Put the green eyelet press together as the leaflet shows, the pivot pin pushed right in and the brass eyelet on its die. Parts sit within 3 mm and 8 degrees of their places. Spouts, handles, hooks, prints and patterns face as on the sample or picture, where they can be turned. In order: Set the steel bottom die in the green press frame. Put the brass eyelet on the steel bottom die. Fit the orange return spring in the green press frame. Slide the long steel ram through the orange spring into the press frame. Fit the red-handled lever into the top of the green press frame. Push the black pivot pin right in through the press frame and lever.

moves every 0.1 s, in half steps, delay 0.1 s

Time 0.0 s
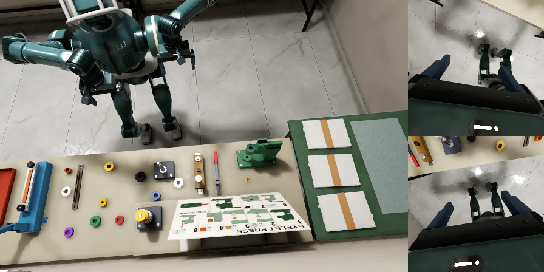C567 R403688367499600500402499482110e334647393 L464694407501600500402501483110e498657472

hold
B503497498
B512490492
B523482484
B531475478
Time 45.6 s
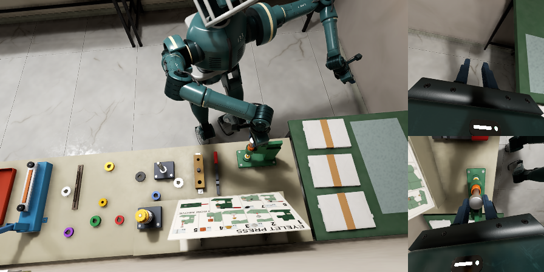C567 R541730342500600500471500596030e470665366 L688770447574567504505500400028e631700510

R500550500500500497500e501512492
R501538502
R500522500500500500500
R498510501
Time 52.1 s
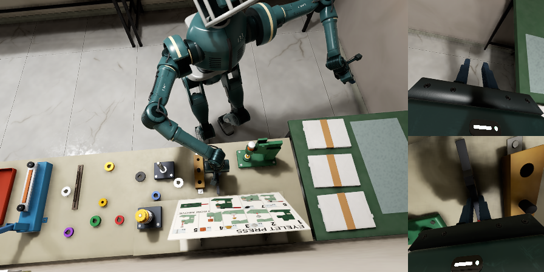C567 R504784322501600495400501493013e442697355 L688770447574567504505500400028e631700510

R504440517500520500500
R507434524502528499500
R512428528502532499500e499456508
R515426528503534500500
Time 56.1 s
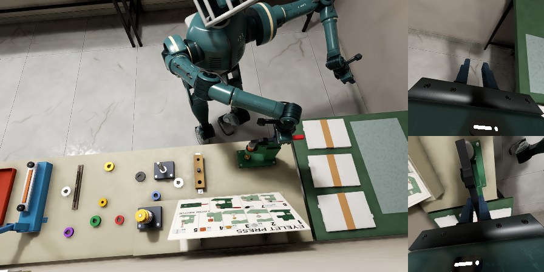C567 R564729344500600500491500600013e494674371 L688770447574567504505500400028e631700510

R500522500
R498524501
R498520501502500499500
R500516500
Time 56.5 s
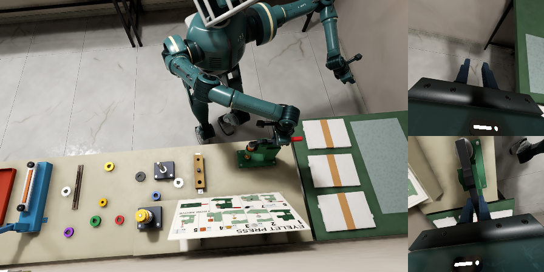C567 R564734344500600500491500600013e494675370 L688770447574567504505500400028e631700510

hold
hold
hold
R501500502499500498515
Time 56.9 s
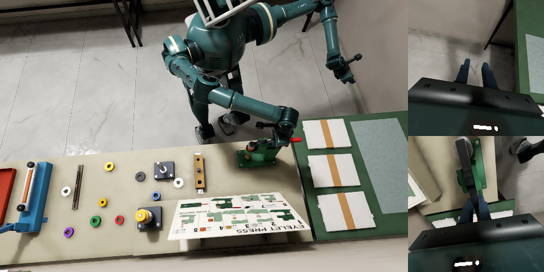C567 R564736344500600501491499600013e494676369 L688770447574567504505500400028e631700510

hold
R500500500500500500500
hold
hold
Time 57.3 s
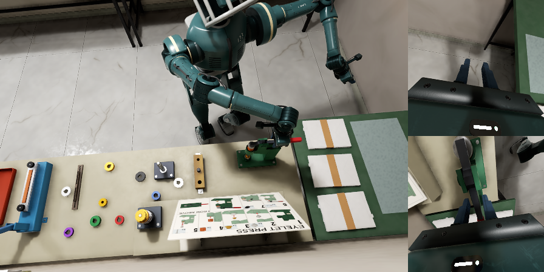C567 R564736344500600500491500600028e493676369 L688769447574567504505500400028e631700510

hold
R500490500
R500476500500500500505
R494462499
R489458498500498500500
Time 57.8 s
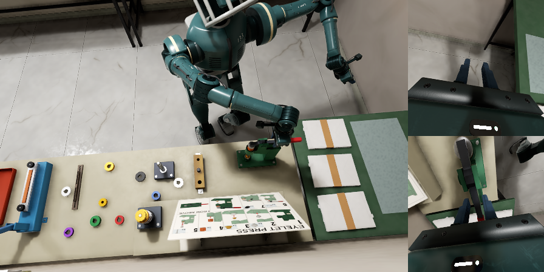C567 R564734344500600500491500600031e493675370 L688770447574567504505500400028e631700510

R471460494502496499500
R450468488502492496500e445468487
R426482481503488493500
R408496477503486493500
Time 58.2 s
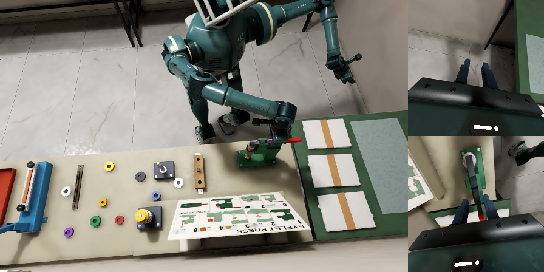C567 R560726343501600501488499599033e486670369 L688770447574567504505500400028e631700510

R401512474503486493500
R402526476503486493500
R403540477504484492500
R408548477503484493500e406522485
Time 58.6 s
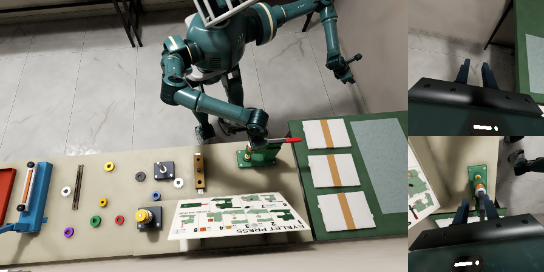C567 R537727337507600503477499597033e463668363 L688770447574567504505500400028e631700510

R411554477504486495500e415526491
R413556478503486493500e418532494
R415560477503484493500
R416560478503484493500
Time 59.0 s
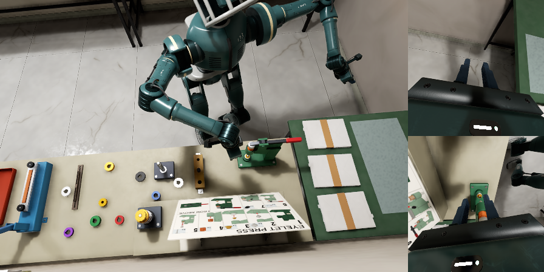C567 R520737333512599506467498594033e443674361 L688770447574567504505500400028e631700510

R419564479503486493500
R420566480503486493500
R420568480503486493500
R423568481503486493500
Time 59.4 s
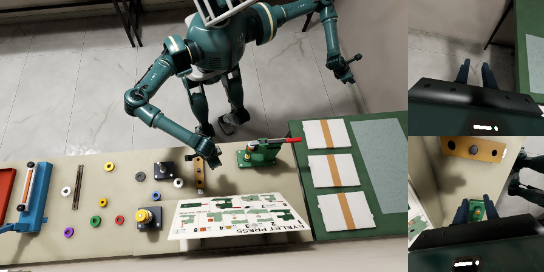C567 R499752328517598510455499589033e427684362 L688770447574567504505500400028e631700510

R431562482503486493500e462532512
R441554485502488496500
R459538490500492497500
R474524494500496497500
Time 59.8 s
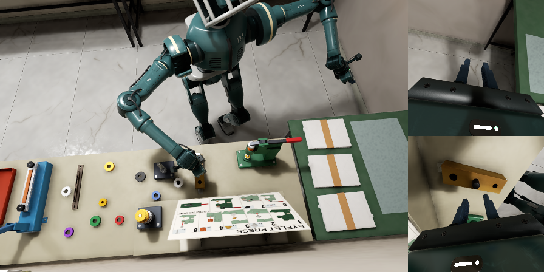C567 R484766324521597514446500584033e418692364 L688770447574567504505500400028e631700510

R488510496
hold
hold
R503506500500498500500
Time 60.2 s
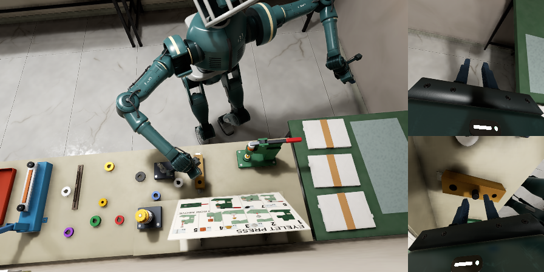C567 R481769323522596515444500583033e416694365 L688769447574567504505500400028e631700510

R504516502
R507524503
R507530503
R505526504
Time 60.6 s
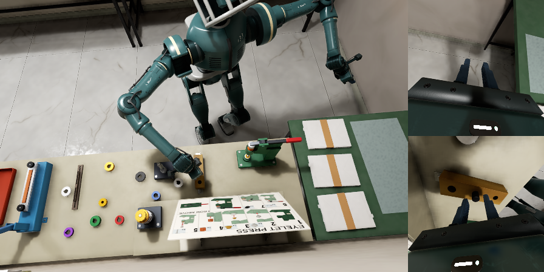C567 R482772323522596515444500583033e417695364 L688769447574567504505500400028e631700510

R504518502
R504510502
hold
R500500500
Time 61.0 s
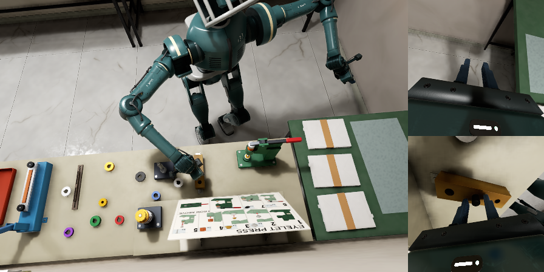C567 R483777324522596515444500583033e419697363 L688769447574567504505500400028e631700510

R500500500501500502466
hold
R500500500500500500500
hold
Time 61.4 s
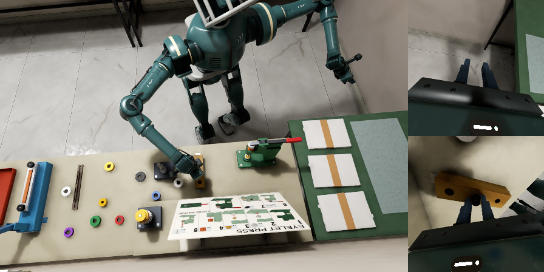C567 R483777324521596515444500583018e419697363 L688770447574567504505500400028e631700510

hold
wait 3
R500490500
R500476500
R500464500
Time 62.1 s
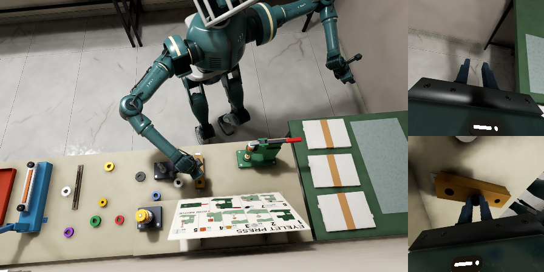C567 R483776324522596515444500583017e419697363 L688770447574567504505500400028e631700510

R500456500
R500452500e495478506
R504454502498500501500
R512464506493498500500
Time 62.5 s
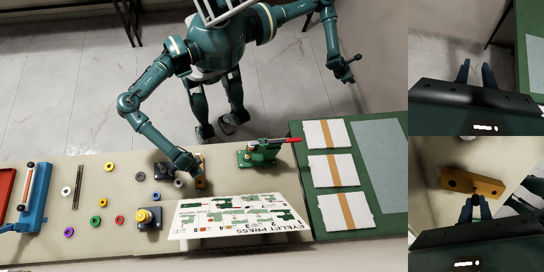C567 R483767324522596515444500583017e417693365 L688769447574567504505500400028e631700510

R518472512484498499500
R528474519476498500500
R538470527470498499500
R546470531466496500500e487494509
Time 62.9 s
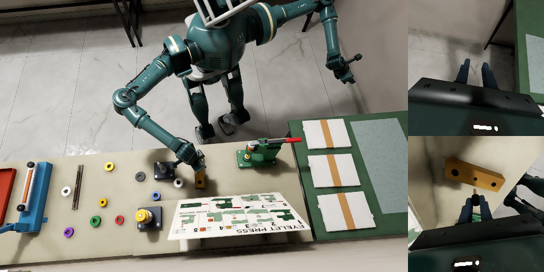C567 R486760327521598504443509581017e415690367 L688769447574567504505500400028e631700510

R547472533466496500500e498492504
R549474534466498500500
R550474536464496498500
R550476536466496500500
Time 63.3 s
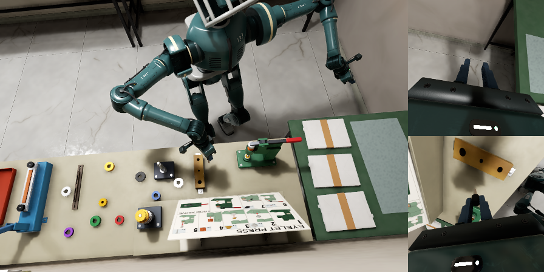C567 R496754334521595479441530575017e414687368 L688770447574567504505500400028e631700510

R550478536466498500500
R551478535464498501500
R553480536463496499500
R553480536464496498500
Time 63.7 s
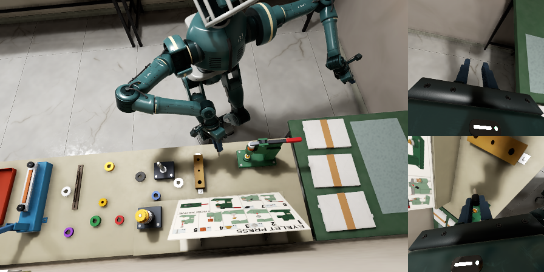C567 R507749342522586454439549562017e423682365 L688769447574567504505500400028e631700510

R553480536466496500500e589470481
R554482535464498501500
R554482535464498501500
R556484534466496500500
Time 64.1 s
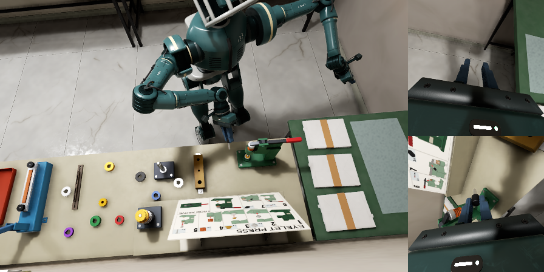C567 R519744350523570433437564545017e442676360 L688769447574567504505500400028e631700510

R557482533466496500500e622488507
R560482529464498501500e628482522
R560482526463496499500e622490531
R564482521463496499500
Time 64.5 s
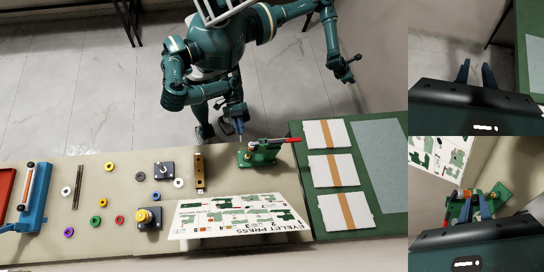C567 R531741357525550417436573525017e469673361 L688769447574567504505500400028e631700510

R564484514466496500500e603498542
R559486505468496500500e588486553
R551486496473498500500e571482553
R534490493481498501500e544492535
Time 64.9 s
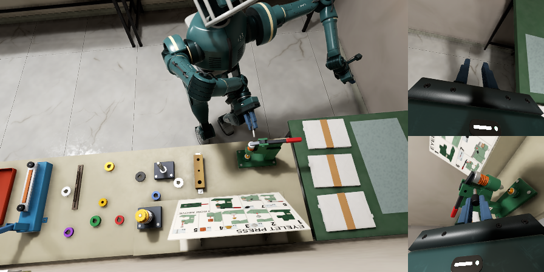C567 R545737360528526408436577503017e492672371 L688770447574567504505500400028e631700510

R520494493488498501500
R509498496
hold
hold
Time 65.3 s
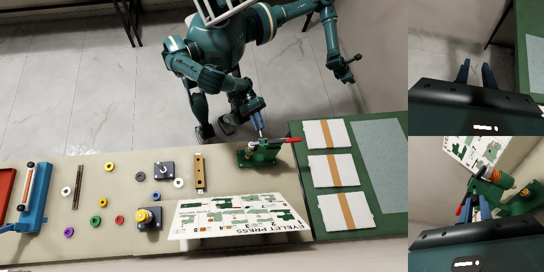C567 R550736358528517406436576494017e498671375 L688769447574567504505500400028e631700510

hold
R500500497
R500500493
R500500490
R501500492
